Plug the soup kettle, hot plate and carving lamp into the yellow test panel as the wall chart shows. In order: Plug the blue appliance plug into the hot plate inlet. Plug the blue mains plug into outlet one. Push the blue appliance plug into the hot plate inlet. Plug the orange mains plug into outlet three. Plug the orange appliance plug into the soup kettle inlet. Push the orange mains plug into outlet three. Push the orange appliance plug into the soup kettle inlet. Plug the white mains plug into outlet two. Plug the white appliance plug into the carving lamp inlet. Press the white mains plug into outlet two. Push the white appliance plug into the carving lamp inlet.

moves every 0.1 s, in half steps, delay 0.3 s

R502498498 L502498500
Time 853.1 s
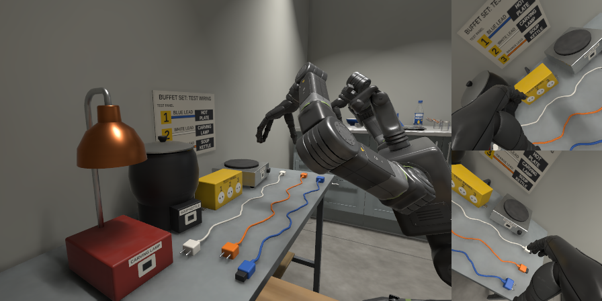C510 R613525524500600499417501555096t515488623i521606624m504606625r487607622l472604602e677511567 L542528456500600500583500445096t515512623i521394624m504394625r487393622l472396602e551520375

hold
Li501500500r500511501l500502501
R502498500 L502498498i502500500m501500500r500542494l502524507
Li502500500m502500500r502563467l506554496
Lr503551448l507561468
Lr502523457l505538455
Ll501511465
Ll500500486
Lr500500498l500498495
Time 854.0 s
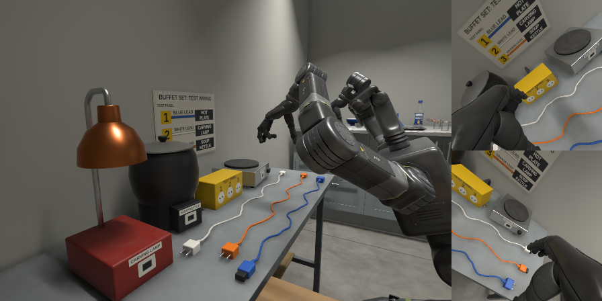C510 R613525524500600499417501555096t515488623i521606624m504606625r487607622l472604602e677511567 L542528456500600500583500445096t515512623i523394624m506394625r489457591l477451597e551520375

Lr500500498l500499497
Ri501500500r500489501l500498501 Lr500500498
Ri502500500m501500500r500458494l502476507 Lr500500498l501500499
Ri502500500m502500500r502437467l506446496 Ll501500499
Rm502500500r503450448l507439468 Lr500500499
Rr502477457l505462455 Lr500499499
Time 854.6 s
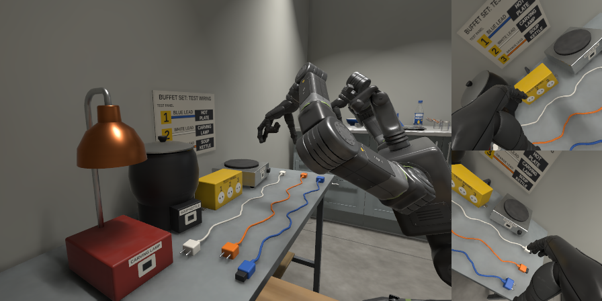C510 R613525524500600499417501555096t515488623i521606624m504606625r487604622l472604603e677511567 L542528456500600500583500445096t515512623i523394624m506394625r490461569l478461561e551520375

Rl501489465
Rl500500486 Lr500499499
Rr500500498l500502495
Rr500500498l500501497 B499496504
Rr500500498 B495485513
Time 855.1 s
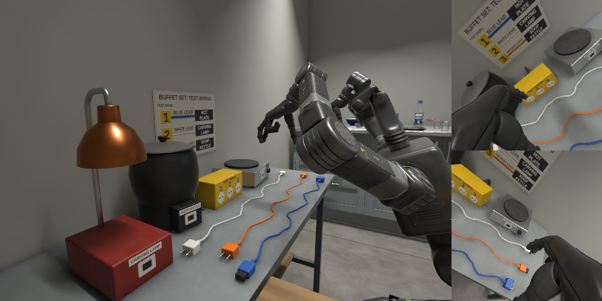C510 R613525524500600499417501555096t515488623i523606624m506606625r490539571l479538566e677511567 L542528456500600500583500445096t515512623i523394624m506394625r490460567l479461560e551520375

Rr500500498l501500499 B491470526
Rl501500499 B487456537
B484446545
Rr500501499 B483442549
B484443548
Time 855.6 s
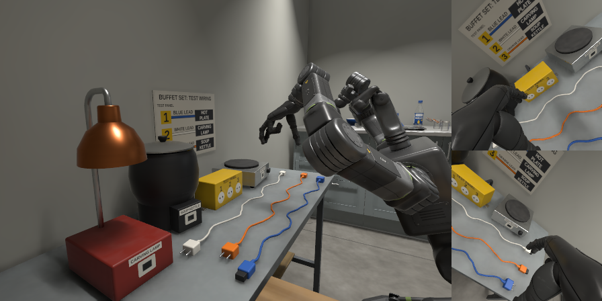C510 R613525525501600500415501552096t515488623i523606624m506606625r490539568l478539560e677511570 L545528454501600500585499448096t515512623i523394624m506394625r490460566l479461560e557520375

Rr500501499 B486449544
B489460535
B493474523
B497489510
hold
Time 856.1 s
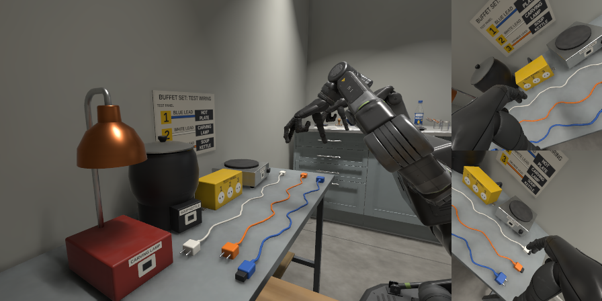C510 R622525535500600499407501538096t515488623i523606624m506606625r490540567l479539560e676511589 L566527453500600500593500462096t515512623i523394624m506394625r490460566l479461560e590520376

hold
hold
hold
hold
hold
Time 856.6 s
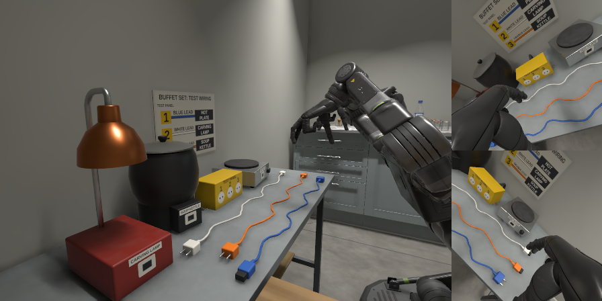C510 R622525536501600499406501534096t515488623i523606624m506606625r490540567l479539560e675511593 L570528452500600500594500466096t515512623i523394624m506394625r490460566l479461560e598520377

hold
hold
R498510500504502498500t500505501i500491501m500494500 L491506487498502502500t500495501i500509501m500506500
R494526499511504495500t500511501i500486501m500489500 L478514472494502503500t500489501i501514501m500511500
R486546499519506492500t500511501i501486500m500488500 L460530450491504505500t500489501i501514500m500512500
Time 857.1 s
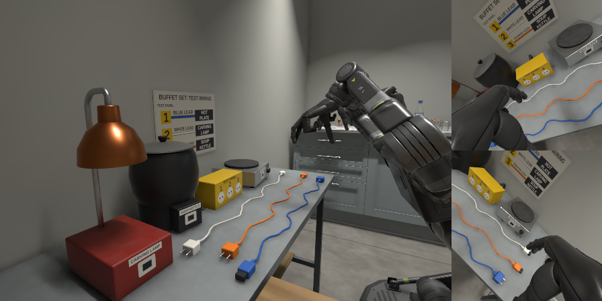C510 R623525537500600499406501534096t515488623i523606624m506606625r490540567l479539560e675511593 L570528453500600500594500466096t515512623i523394624m506394625r490460566l479461560e598520377

R480562498523508490500t500513500i501489500m500488500 L448538435487504507500t500487500i500511500m500512500
R476574498527508486500t500512500i500488500m500488500 L439546422485506507500t500488500i500512500m500512500
R476582498530510485500t500512500i500489500m500488500 L437548418483506506500t500488500i500513500m500512500
R480572500527510486500t500511500i500495500m500489500e450492473 L435550416483506508500t500487500i500510500m500512500e524546458
R488542501517506494500t500504500i500497500m500495500 L439546422485506509500t500490500m500506500e526540458
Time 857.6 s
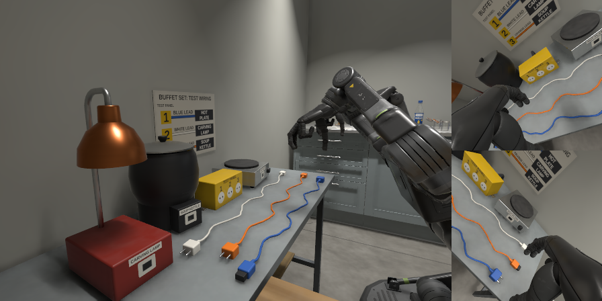C510 R620534537505599510407501537075t515501624i524589625m506593625r490540567l479539560e671511591 L563533444497600495593501464075t515499624i524411625m506407625r490460566l479461560e599526372

Rt500503500m500496500 L461528448489504507500t500497500m500505500
Rt500504500i500497500r500500499 L486510479t500498500m500503500
Rt501519497i499490499m500490498r500500497l500500498 Lt501490498i499506499m500506498r500500499l500500499
Rt500502500i500498500m500498500r500500499l500499500 Lt500499500i500501500m500502500l500501500
Rt500496500i500503500m500502500r500500501l500500501 L502498502t500491499i500504499m500505499l500500499
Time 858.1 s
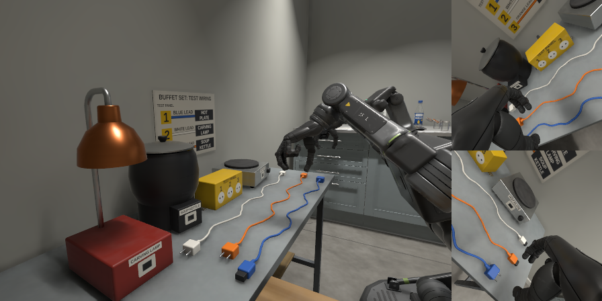C510 R616547537515595526410502543050t515514624i524579625m506579625r490540567l479539560e662510587 L548544425491598483591501460045t515483624i524425625m506422625r490460566l479461560e604536362

Rl500500501 Lt499504501i501497501m501499501l500500501
R504498500i500503500
R506496501 L504494502m500497501r500500501
Li500499500
L504494502
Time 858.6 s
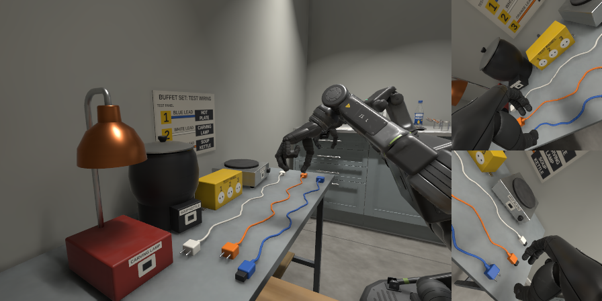C510 R616547538514595526410502543045t515517624i524577625m506577625r490540566l479539560e662510587 L548544425491598482591501459034t515476624i524428625m506428625r490460566l479461559e604536362

hold
hold
L493506489498502502500
L484512478496502502500
L486512481
hold
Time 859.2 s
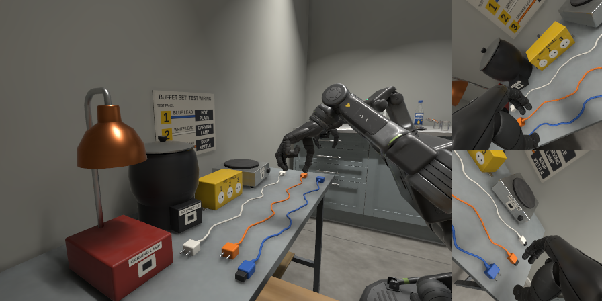C510 R616547537514595526410502543047t515516624i524578625m506578625r490540566l479539560e662509587 L548544425491598482591501460042t515482625i524425626m506425625r490460566l478461560e604536362

L502498500
hold
hold
hold
L493504489498502502500
L486510481496502504500
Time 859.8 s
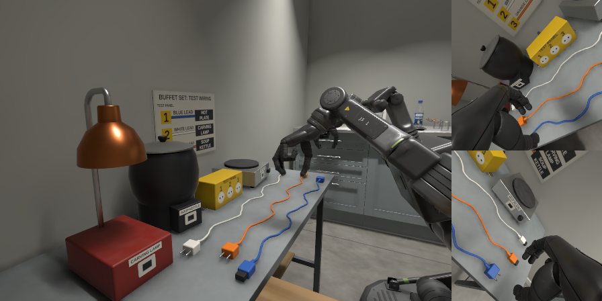C510 R616547537514595526410502543047t515516624i524578625m506578625r490540566l479539560e662509587 L546546422490598480591501459042t515482625i524425626m506425625r490460566l478461560e605538361

L488510483
L495502493
hold
hold
hold
R491506511502500500500 L493506489496502502500
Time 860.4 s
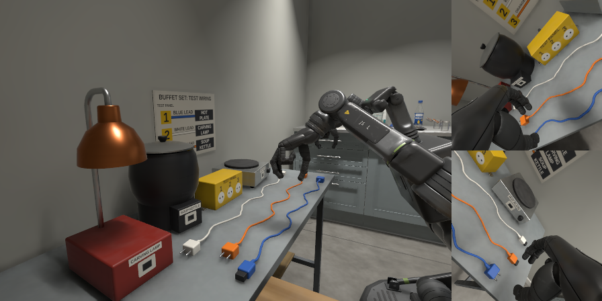C510 R616547537515595526410502543047t515516624i524578625m506578625r490540566l479539560e662510587 L543548419488597479591502458042t515482625i524425626m506425625r490460566l478461560e606539360

R480514520504502498500 L480516474494504503500
R467532531509504495500 L462530452489504505500
R461548531515506493500 L450538437488506505500
R470566515523508490500e462496474 L441546426485506507500
R486576495527510488500e452478451 L435550420485508509500
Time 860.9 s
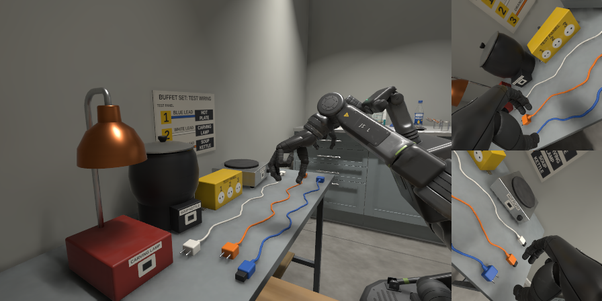C510 R614549540515595527410502544047t515516624i524578625m506578625r490540566l479539560e661511587 L540550416487596476590502456042t515482625i524425626m506425625r490460566l478461560e606540359

R502574480529510489500e452462433 L435552418483508508500
R508566477525510490500e448472433 L435550418483508508500
R510550483519508492500e457480442 L439548424483506508500
R507534489513504493500e470488459 L444542433485506509500
R504516496506502497500e484494476 L459532448489506507500
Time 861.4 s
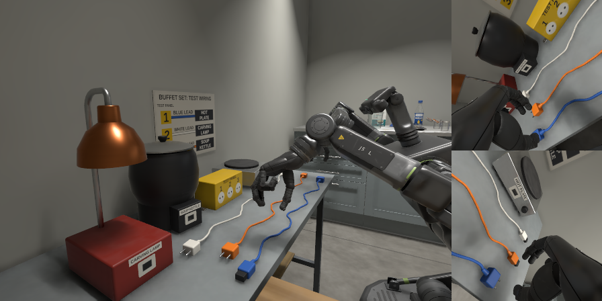C510 R609566541527585546414500551047t515516624i524578625m506578625r490540566l479539560e650507576 L523564395480591464587500451042t515482625i524425626m506425625r490460566l478461560e610548355

L473520463491504505500
L488508483
hold
hold
hold
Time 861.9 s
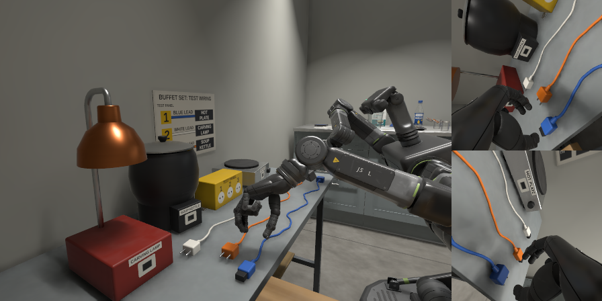C510 R610571539531581550415500553047t515516624i524578625m506578625r490540566l479539560e646506571 L513571382474587457585499447042t515482625i524425626m506425625r490460566l478461560e611550354

R507514507 L497512494
R513530515 L492528483500502502500
R518548524 L486546475
R520554526500498500500 L484550474502502502500
R516552520 L490550481
R509546511e486518503 L497544490
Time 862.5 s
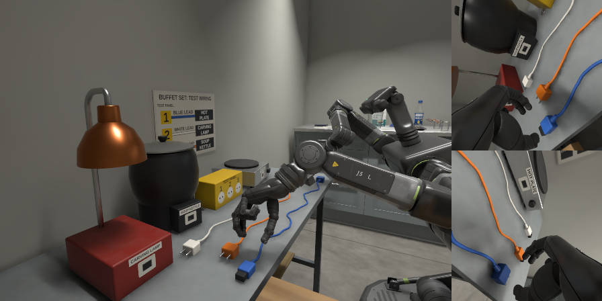C510 R611574540531581550415500553047t515516624i524578625m506578625r490540566l479539560e646507572 L512574381474586457585499447042t515482625i524425626m506425625r490460566l478461560e612550354

R504540504e485504487 L500538498
R502534502e490492481 L502534500
R502520500e493490485 L502518500
R502506500498500500500 L504506500
hold
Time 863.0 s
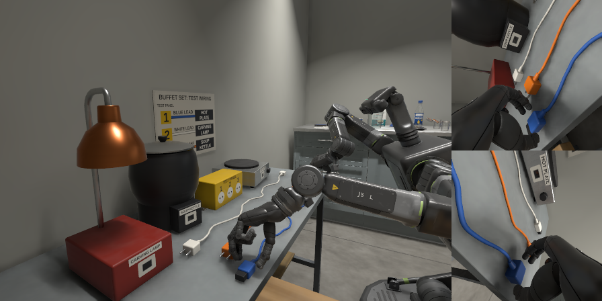C510 R614586544531581550415500553047t515516624i524578625m506578625r490540566l479539560e643512574 L509586377473587458584500446042t515482625i524425626m506425625r490460566l478461560e613553352

Rt500503500i500498500m500498500 Lt500496500i500504500m500503500
Rt500506500i500495500m500495500 Lt500494500i500506500m500505500
Li500506500m500505500
Ri500495500m500495500 Lt500495500i500506500m500505500
Rt500503500i500496500m500496500 Lt500496500i500506500m500505500
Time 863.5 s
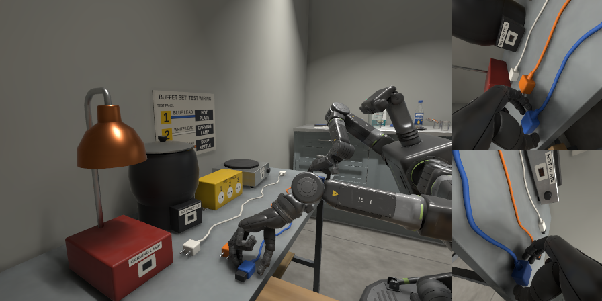C510 R614589544531581550415500553046t515516624i523578625m506577625r490540566l479539560e643510573 L510589377473587458584501446040t515481625i524426626m506425626r490460566l478461560e614553352

Rt500503500i500496500m500496500 Lt500495500i500506500m500505500
Rt500498500i500495500m500495500 Lt500500499i500501500m500503500
Rt500506499i500497499m500497499r500500499 Lt502484496i499508497m500506497r500500498l500500498
Rt502522495i499491498m500492497r500500497l500500498 Lt503470489i498515495m500512494r500500497l501500497
Rt503537487i498486495m500487494l501500497 Lt505460483i497520493m499517492r500500497
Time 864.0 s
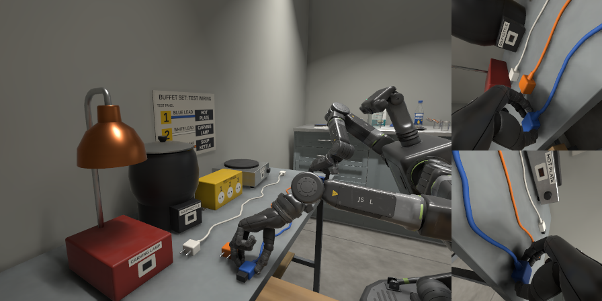C510 R614589544531581550415500553034t515522624i524571625m506571625r490540566l479539560e643510573 L509589377473587458584501446027t515475625i524433626m506433626r490460566l478461560e614553352

Rt504538485i498483495m499483493r500500497 Lt503468488i498516495m499514494r500500497l501499497
Rt504538485i498480494m499481493r500500497l501501497 Lt503473490i498515495m499512495r500500497
Rt504537485m499481492r500500497 Lr500500497l500500498
Rr500500497l500500498 Lr500500497l500500498
Rr500500497l500500498
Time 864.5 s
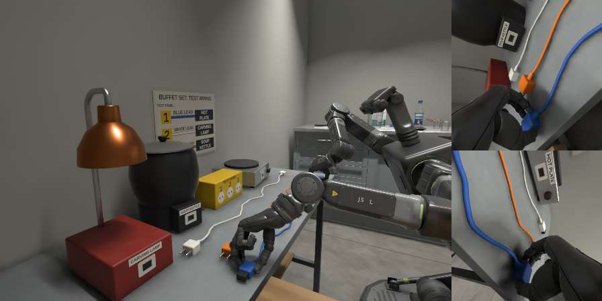C510 R614589544531581550415500553030t515525624i523569625m506569625r490540563l479539557e643510573 L510589377473587458584501446024t515473624i524434626m506434625r490460563l479460557e614554352

Lr500499497l500499498
R502488500r500501497l500501498 L502486502
R502470500 L502470502r500499498l500499498
R500446496500498500500 L504446504
R495430489500494500500r500501499l500501499 L511430509500504500500
R484426472500484500500 L522422522500512500500r500499499l500499499
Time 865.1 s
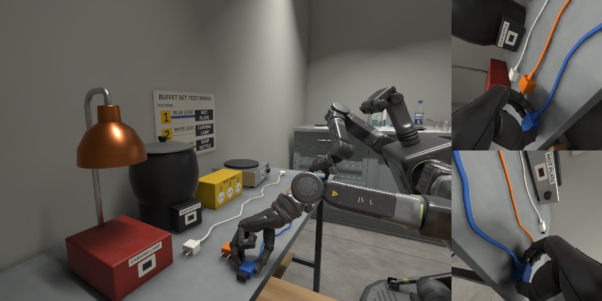C510 R614588544531581550415500553030t516524624i524569625m506569625r490540558l479540553e643510573 L510589377473587458584500446024t515473624i524434625m506434625r490459558l478459553e614553352

R470432453500474500500 L537424538500522500500
R462444438500464500500r499501499l500500499e495476463 L552432551500532502500
R456454432500460500500e489480463 L561440560500538502500r499499499
R456460432500458500500e487486467 L565446562500540502500t503471490i498516495m500513495
R456462432500458500500e485492470 L564446566500540500500t504467487i497518494m500515494
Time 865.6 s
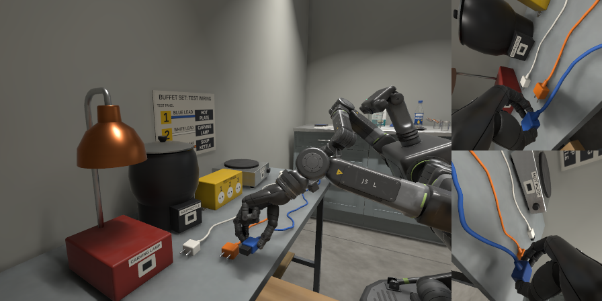C510 R610574539526581552410500544030t515524624i524569625m506569625r490541557l478542552e648504571 L513574381470587460580501440024t515473624i524434625m506434625r490458556l478458551e614552352

R456464432500458502500e486496475 L562448564500540500500t504464485i497519493m500516493r500499500
R456464432500458502500e482504480 L562448564500540500500t505462483i497520492m499517492
R454466433500458500500e471518489 L562448564500540502500t505463484
R452470435500458500500e467524493 L564446564500540502500i497520493
R450476437498456500500 L564446564500540500500
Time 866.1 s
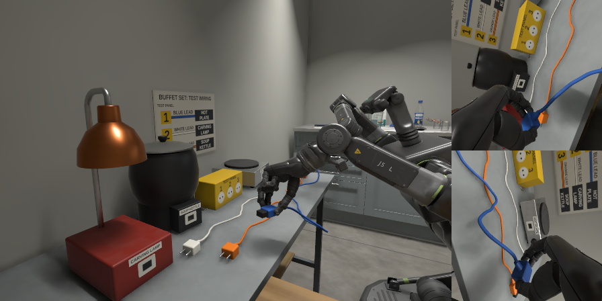C510 R598564522507581558401501511030t516524624i524569625m506569625r490542556l478542551e646500563 L527561396457586472557501418024t515473624i524434625m507434625r490457556l478458551e617551350

R448480437498456502500e465534493 L562446564500540500500
R445482439500458502500e459540492 L562446564500540500500e487478511
R443488441500458500500e461538488 L562448566500540500500e487474511
R439492444500458500500e469530487 L562446564500540502500
R437498444498458500500e471530487 L562448564500540502500t505465486i498518494m500515494
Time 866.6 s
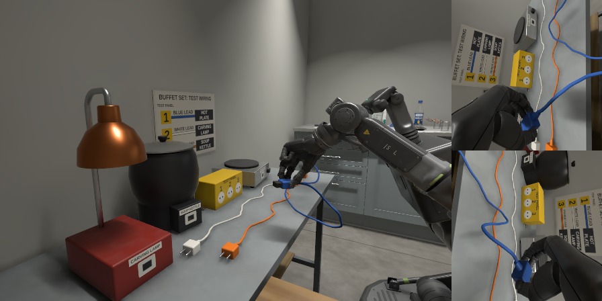C510 R585557506486581557403501475030t515524624i524569625m506569625r490542556l478542551e639505560 L541548412449585488526502403024t514473624i523434625m506434625r490457556l478458551e616549351

R433502448498458502500 L561446562500540500500t505464485i498519493m499516493
R431506447498458502500 L560446564500540500500t505463484i497520493m499517493
R428510449500458502500 L560448564500540500500
R428514449500456500500 L562448564500540502500
R428516453500458500500 L559450560500538502500
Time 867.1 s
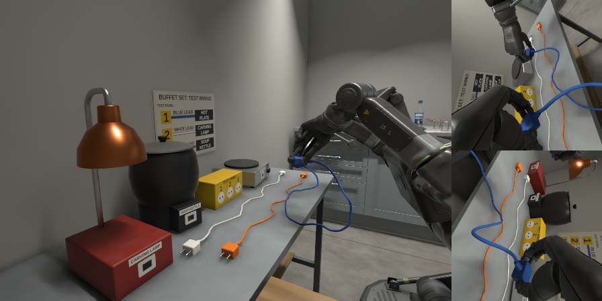C510 R569556491467581548418501443030t515524624i524569625m506569625r490542556l478542551e630513557 L556536428447584505492501400024t514473624i524435625m506434625r490457556l478458551e612542355

R432516456498460500500e470544477 L555452557500536500500
R443512463498468502500e476534476 L546460548500530500500t505466486i498519494m500515494
R458508472500476502500 L535468537500522500500t504473490i499515495m500512495
R477506484500486502500 L524480522500514500500t504471490i499516495m500513495
R491500493 Lt504473490i498515495m499512495
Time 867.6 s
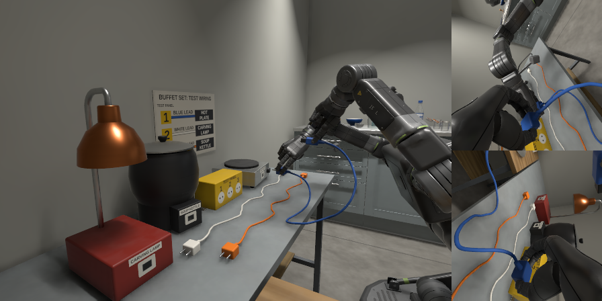C510 R550560478453581534442501418030t515524624i524569625m506569625r490542556l478542551e622524552 L570524444450584522461500408024t514473624i523434625m506434625r490457556l478458551e605535362

R500498500498498500500
hold
hold
hold
hold
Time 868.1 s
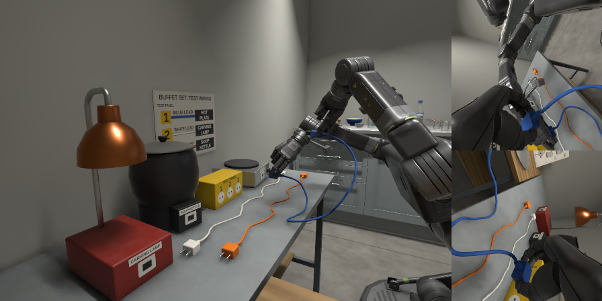C510 R544561474449581528452500412030t515524624i524569625m506569625r490542556l478542551e620527549 L574520449453584527450500413024t515473624i524434626m506434625r490457556l478458551e602531366

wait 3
B503503500
B511510500
L500498500 B523521499
B534531499
B542537499
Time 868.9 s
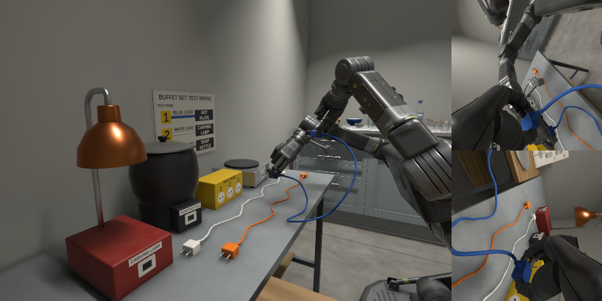C510 R544561474449581528452500412030t515524624i524569625m506569625r490542556l478542551e620527549 L574520449453584527450500413024t515473624i523434626m506434625r490457556l478458551e602531366

B544540499
B541537499
B534531499
B524522499
B512511499
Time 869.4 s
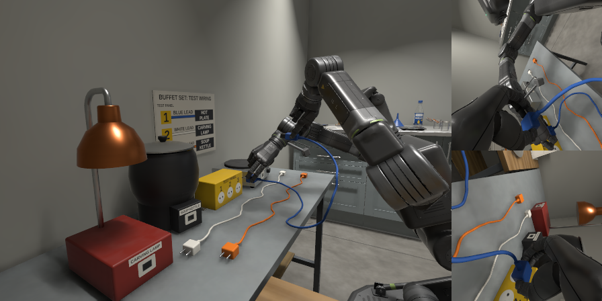C510 R519562465449582528452500412030t515524624i524569625m506569625r490542556l478542551e599528540 L549521439454584527450501413024t515473624i523434626m506434625r490457556l478458551e580532357

hold
hold
hold
hold
hold
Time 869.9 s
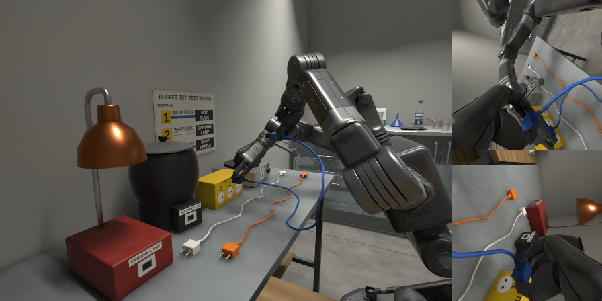C510 R509561461449581528452500412030t515524624i524569625m506569625r490542556l478542551e586527535 L539520435453584528450500413024t515473624i523434626m506434625r490457556l478458551e566531352

hold
Lt503473491m500511496
hold
hold
hold
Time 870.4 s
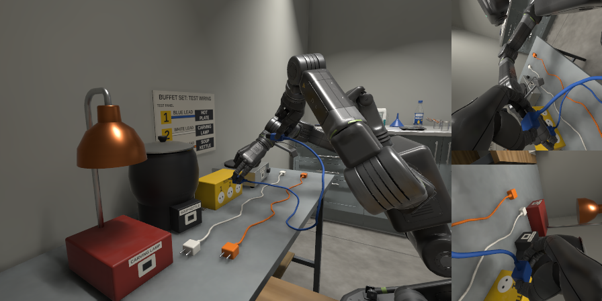C510 R509561461449581528452500412030t515524624i524569625m506569625r490542556l478542551e586527535 L539521435453584528450501413024t515473624i523434626m506434625r490457556l478458551e567532352

hold
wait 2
R502510502
R498526502
R495548506
R491560505500502500500
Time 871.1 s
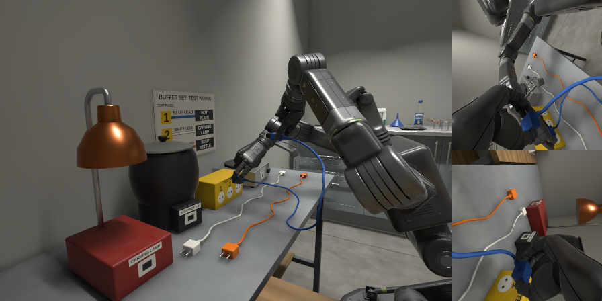C510 R509561461449581528452500412030t515524624i524569625m506569625r490542556l478542551e586527535 L539520435453584528450501413024t514473624i523434626m506434625r490457556l478458551e567531352

R491570505
R491566505502502500500e490534499
R489552507e492524497
R487534511
R483516512
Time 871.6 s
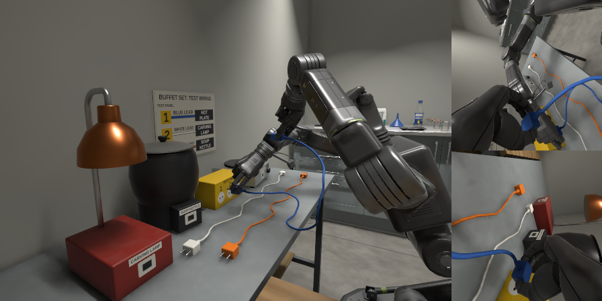C510 R507573462450581529451500413030t515524624i524569625m506569625r490542556l478542551e584534536 L539520435453584528450501413024t514473624i523434626m506434625r490457556l478458551e567531352

R483504514
R485498513
R489498509
R491498507
R491496507m500482493r500501500
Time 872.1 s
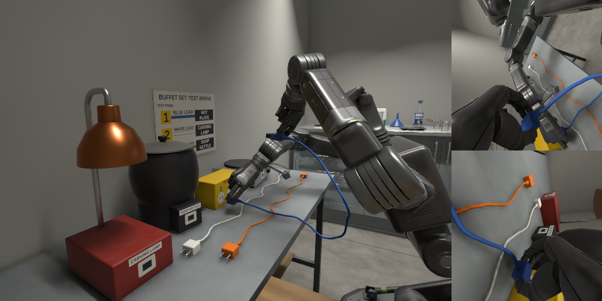C510 R503582464450581530450501413030t516524624i524569625m506569625r490542556l478542551e582538536 L539520435453584528450501413024t514473624i523434626m506434625r490457556l478458551e567532352

R491496511500496500500
R491496513500494500500
R493498513
hold
hold
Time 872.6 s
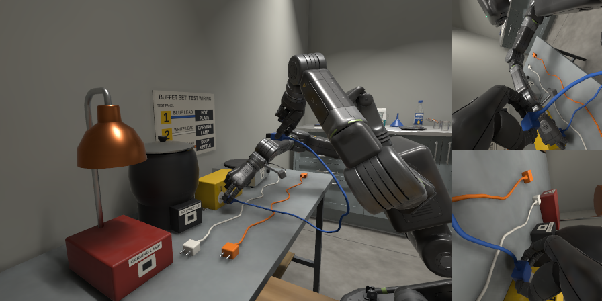C510 R500582466449581529451501413030t516524624i524569625m507569625r490543556l478542551e582539536 L539520435453584528450501413024t514473624i523434626m506434625r490457556l478458551e567532352

hold
R491498507502502500500t503543480i496476492m498479492
R481496512504500500500t505550473i496472489m498475489
R474496520506494499500t505551471i496471488m498474488
R474496526506486499500t505551471
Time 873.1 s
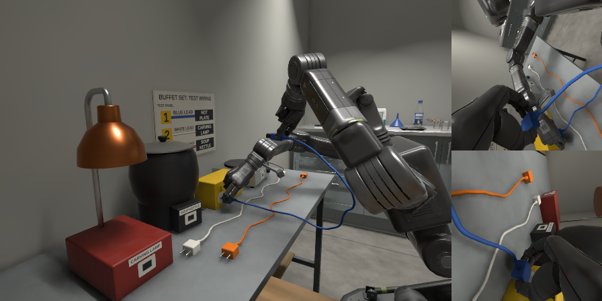C510 R499582467449581528453501412030t517524624i524569625m507569625r490543556l478542551e582540537 L539520435453584528450501413024t514473624i523434626m506434625r490457556l478458551e567532352

R471496535508480499500
R464494543508480501500
R464496545506478503500
R466500543504480504500t497547473i505470489m506476488
R466500541502494504500
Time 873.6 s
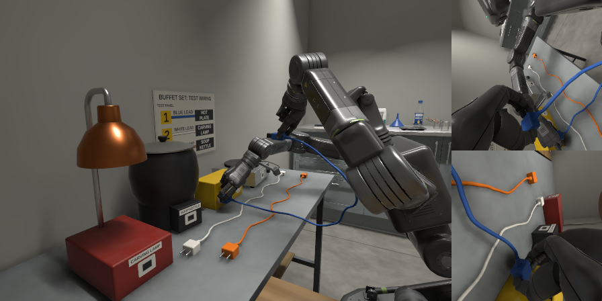C510 R497582468448581527462506408027t523527623i516570625m500567625r490543556l478542551e581542535 L540520435453584528450501413024t514473624i523434626m506434625r490457556l478458551e567532352

R473502534500514504500e498496496
R490508517498528504500e502482496
R499510506495532506500e504480498
R506510501494530503500
R508510497494524501500
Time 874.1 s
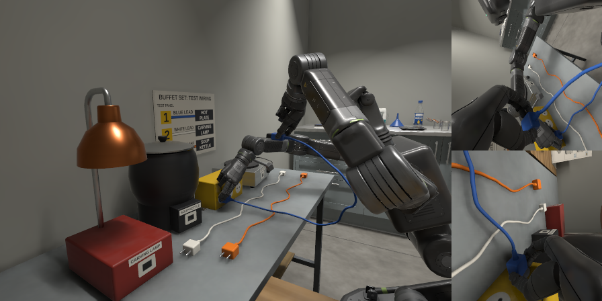C510 R493580470446581522473508404026t532529622i525572625m511569624r490543556l478542551e581544535 L539520435453584528450501413024t514473624i523434626m506434625r490457556l478458551e566531352

R508508499498516502500t497549471
Rt499550471i495471489
hold
hold
hold
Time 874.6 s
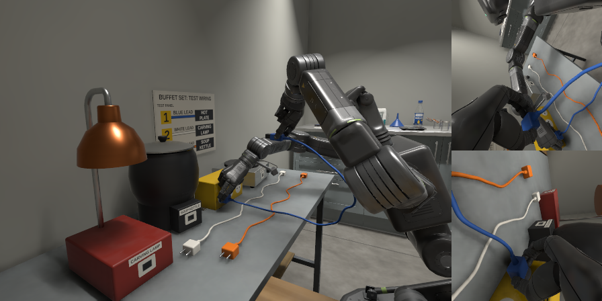C510 R494581470448581528455502411028t525526624i525570625m511569624r490543556l478542551e582540535 L539521436453584528450501413024t514473624i523434626m506434625r490457556l478458551e566531352

R504502500t502550471
R506498501500500500500t501540481i498478493m496480492
R506496499t500515496i500492498m498493498
Rt500499500i500501500m501500500
Rt500499500i500501500m501501500
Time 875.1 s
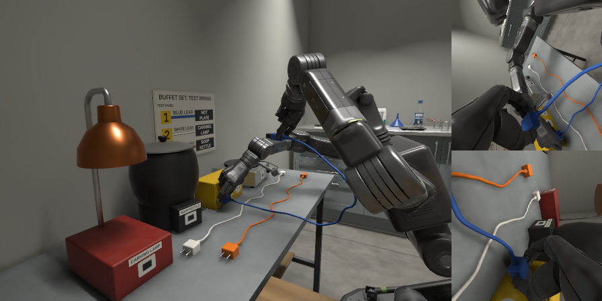C510 R494581469448580529454502411028t524526624i523570625m510569624r490543556l478542551e582540535 L539520435453584528450501413024t514473624i523434626m506434625r490457556l478458551e567531352

R506498501t500499500i499502500m501502500
Rt500499500i499502500m500502500
R504496500t499495500i500505500m500505500r500499501l500499501
R508484497t495491500i500508500m499508500r500499502
R517466494t494493500i500506500m499505500r500498506l501498505
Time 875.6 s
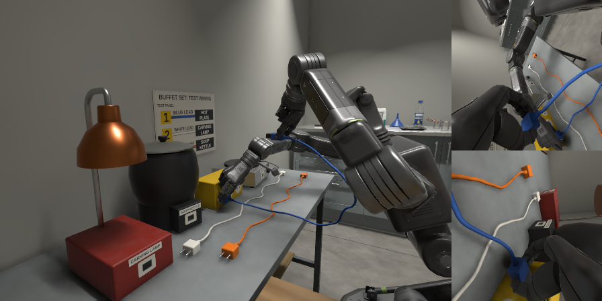C510 R495581469448580529455502411034t524523624i523573625m510571625r490543556l478542551e582539535 L539520435453584528450501413024t514473624i523434626m506434625r490457556l478458551e567531352

R531446491498502500500t494496500i500501500m498502500r500499504l501499504
R541432492496504498500t495505500i501497500m497497500r500499508l501499507e514458505
R556432501493508491500t497506500i501495500m498495500
R569434512489512487500i500495500
R576444525486516483500t500504500i500495500m500496500r500500501
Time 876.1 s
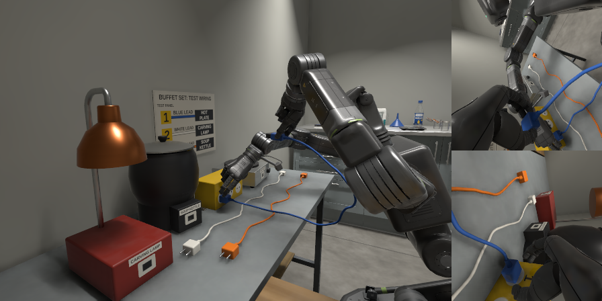C510 R499574468448581529454502411049t517515624i523579625m508578625r490541561l478539555e583536536 L539520435453584528450501413024t514473624i523434626m506434625r490457556l478458551e567531352

R575454531484518482500t500503500i500495500m500496500
R560468528487514485500t500503500i500495500m500496500
R542478520491510487500t500503500i500495500m500496500
R521488508t500504500i500495500m500496500
R510494503i500495500m500496500
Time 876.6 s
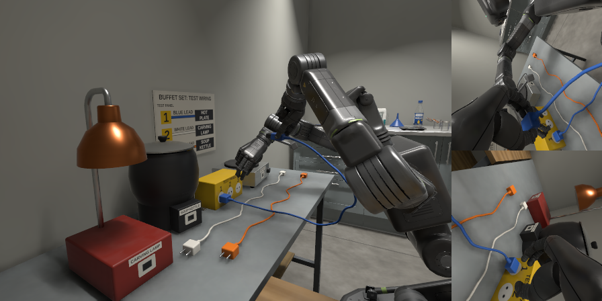C510 R515561472461589525444499417034t515522624i524571625m507571625r490540566l479539560e589527544 L539520435453584528450501413024t514473624i523434626m506434625r490457556l478458551e567531352

R504498500500502500500t500504500i500495500m500496500
Rt500504500i500495500m500496500
Rt499504500i500495500m500496500
Rt499504500i500495500m500496500
Rt500504500i500495500m500496500 B501498496
